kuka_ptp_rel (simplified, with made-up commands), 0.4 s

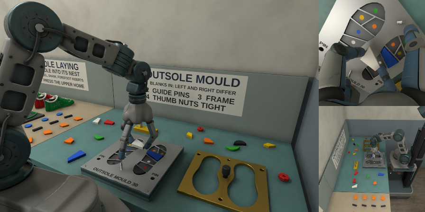R joints -98 120 18 104 0 58 73, 390 25 84, 0 0 -100, -7 -100 0, 48, tips 0 -33 157, 98 0 156, 0 33 157, -97 0 156. Torso joints 516. Base. Camera -133 -315 450, 84 42 -34, 44 -90 0

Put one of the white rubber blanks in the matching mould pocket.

PTP_REL {A1 11.53, A2 -2.12, A3 -0.71, A4 7.19, A5 -0.21, A6 -6.09, A7 -8.88}
GRIP(33.0)
